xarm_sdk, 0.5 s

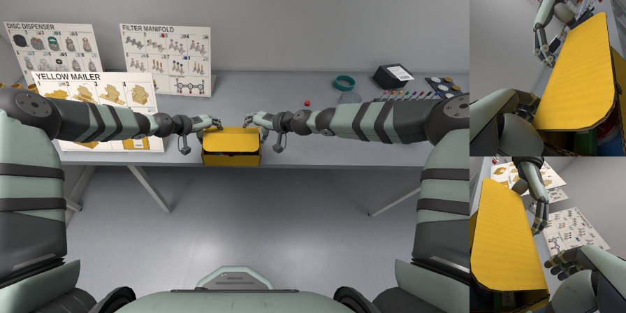R 597 -68 937, 20 23 -95, 62 72 31, 70, tips 14 -2 105, 18 80 106, 3 81 105, -11 81 102. L 604 84 916, 20 -24 -95, -59 74 -31, 70, tips 13 3 105, 18 -82 105, 3 -79 105, -11 -80 102. Base. Head 0 55. Camera 128 1 1464, 57 0 -82, 0 -100 0
right.set_servo_cartesian([596.5, -68.4, 936.7, 162.1, -0.1, 139.0])
right.set_gripper_position(737)
right.move_thumb(13.6, -2.0, 104.8)
right.move_index(18.1, 80.1, 105.7)
right.move_middle(3.1, 80.9, 105.3)
right.move_ring(-10.6, 81.3, 102.1)
left.set_servo_cartesian([603.5, 84.4, 916.4, -161.7, 0.0, -141.3])
left.set_gripper_position(743)
left.move_thumb(13.1, 2.6, 104.6)
left.move_index(17.9, -81.6, 104.9)
left.move_middle(3.4, -79.3, 105.3)
left.move_ring(-10.7, -80.0, 102.2)
base.move(0.0, 0.0, 0.0)
head.move(0.0, 55.0)

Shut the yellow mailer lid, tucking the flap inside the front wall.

right.set_servo_cartesian([582.0, -73.9, 992.0, 172.6, -0.9, 121.0])
right.set_gripper_position(748)
right.move_thumb(12.6, -2.0, 104.9)
right.move_index(18.1, 81.2, 105.8)
right.move_middle(3.1, 81.5, 105.3)
right.move_ring(-10.5, 81.8, 102.1)
left.set_servo_cartesian([603.1, 84.5, 915.0, -162.1, 0.1, -141.2])
left.set_gripper_position(552)
left.move_thumb(13.1, -4.4, 105.6)
left.move_index(17.9, -75.6, 105.9)
left.move_middle(3.4, -77.3, 105.3)
left.move_ring(-10.7, -75.0, 102.2)
head.move(0.0, 54.9)
